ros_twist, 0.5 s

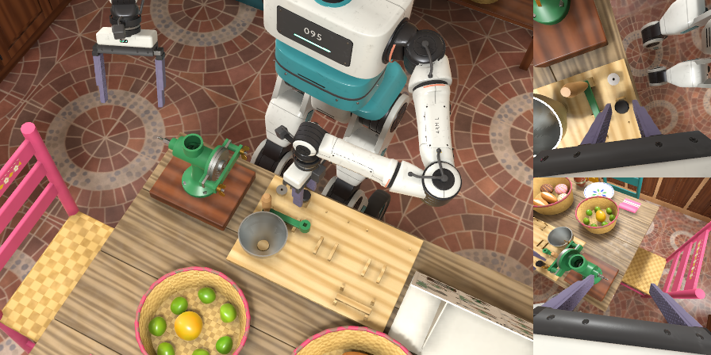R 477 -293 279, 43 25 -87, 44 -90 -5, 128. L 367 127 58, 0 0 -100, -100 7 0, 48. Base. Camera 1127 524 1664, -41 -27 -87, -55 84 -1

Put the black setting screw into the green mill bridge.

right_twist: {linear: {x: 0.000, y: 0.000, z: 0.000}, angular: {x: 0.00, y: 0.00, z: 0.00}}
right_gripper: {position: 0.128}
left_twist: {linear: {x: 0.000, y: 0.000, z: -0.020}, angular: {x: 0.00, y: 0.00, z: 0.00}}
left_gripper: {position: 0.008}
cmd_vel: {linear: {x: 0.000, y: 0.000}, angular: {z: 0.000}}
